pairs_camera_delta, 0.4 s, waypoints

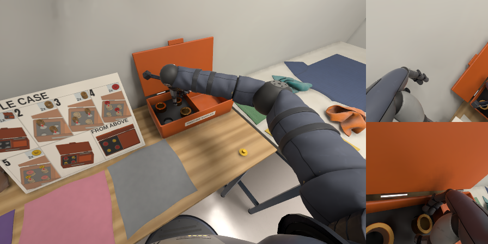R -26 -111 695, 1 64 77, 28 -74 61, 47, tips 15 16 125, 24 78 126, 7 78 126, -10 40 66, -21 39 60. L -190 -351 280, 0 64 77, 14 76 -63, 94, tips 15 8 124, 24 -99 126, 6 -102 125, -10 -40 66, -21 -39 61. Base. Head -8 50. Camera 1384, 0 -64 -77

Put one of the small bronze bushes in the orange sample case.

R: position x=+0 y=-25 z=-30 rotation rx=+0.0 ry=+0.1 rz=+0.2 grip=+1 thumb thumb_x=+0 thumb_y=+0 thumb_z=+0 index index_x=+0 index_y=+0 index_z=+0 middle middle_x=+0 middle_y=+2 middle_z=+0 ring ring_x=+0 ring_y=+0 ring_z=+0 little little_x=+0 little_y=+0 little_z=+0 | L: position x=-14 y=+47 z=+19 rotation rx=+0.1 ry=-1.0 rz=-1.0 grip=-34 thumb thumb_x=+0 thumb_y=-17 thumb_z=+0 index index_x=+0 index_y=+14 index_z=+0 middle middle_x=+0 middle_y=+19 middle_z=+0 ring ring_x=+0 ring_y=+0 ring_z=+0 little little_x=+0 little_y=+0 little_z=-2 | base forward=+0 left=+0 turn_left=+0.0
